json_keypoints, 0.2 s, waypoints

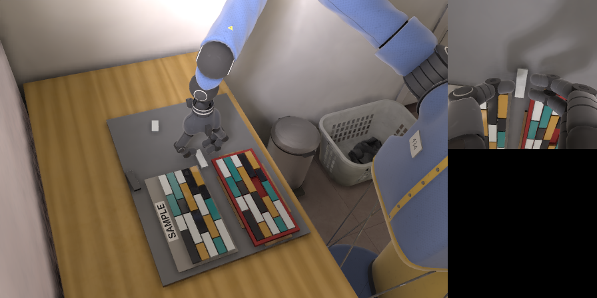R 700 -184 40, -1 -1 -100, -90 -43 2, 25, tips 0 -24 158, 15 23 160, -15 22 160. Base. Camera 742 637 1033, -9 -64 -76, -100 3 9
{"arm": {"points": [701.2, -183.4, 159.5, 719.7, -174.7, 39.2, 679.4, -193.8, 39.8], "thumb": [0.0, -24.4, 158.2], "index": [15.2, 22.9, 160.0], "middle": [-15.2, 22.3, 159.7]}, "base": [0.0, 0.0, 0.000]}

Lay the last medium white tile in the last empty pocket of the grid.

{"arm": {"points": [700.9, -184.5, 154.6, 720.6, -176.1, 34.4, 679.5, -193.5, 34.7], "thumb": [0.0, -24.3, 158.3], "index": [15.2, 23.0, 159.9], "middle": [-15.2, 22.6, 159.8]}, "base": [0.0, -0.1, 0.000]}
